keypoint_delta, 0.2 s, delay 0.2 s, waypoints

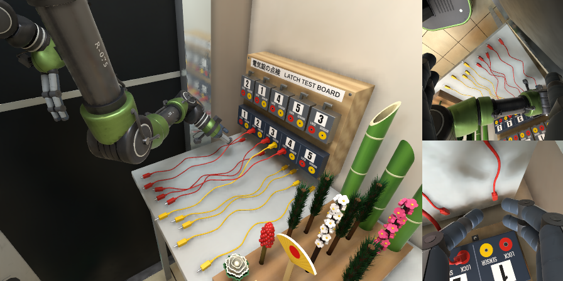R 61 518 794, 54 67 52, -53 -21 82, 22, tips 0 -20 146, 12 19 147, -12 19 147. L -344 257 573, 21 97 9, 21 -14 97, 126, tips 0 75 145, 12 -74 147, -12 -74 147. Base. Camera 1370, 0 56 83, 100 0 0

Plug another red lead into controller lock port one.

R535535533502501496497498504t500500500i500500500m500500500 L499500500 B500500500
